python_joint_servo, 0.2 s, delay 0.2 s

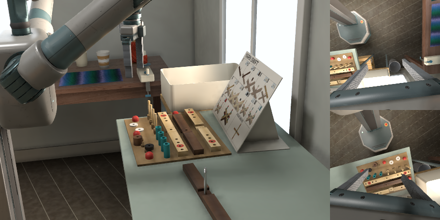R joints 127 13 -99 113 -56 77 -62, 424 35 273, 0 0 -100, 42 91 0, 123. L joints 2 118 13 103 121 -97 18, 424 541 345, 0 0 -100, 0 100 0, 128. Torso joints 624. Base. Camera 267 -1494 673, 16 93 -34, 98 -18 -4
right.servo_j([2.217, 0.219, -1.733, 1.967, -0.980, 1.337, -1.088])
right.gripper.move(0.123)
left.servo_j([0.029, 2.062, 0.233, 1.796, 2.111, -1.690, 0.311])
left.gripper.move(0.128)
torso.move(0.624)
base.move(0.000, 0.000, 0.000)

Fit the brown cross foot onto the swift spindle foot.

right.servo_j([2.162, 0.241, -1.887, 1.925, -1.064, 1.253, -0.855])
right.gripper.move(0.044)
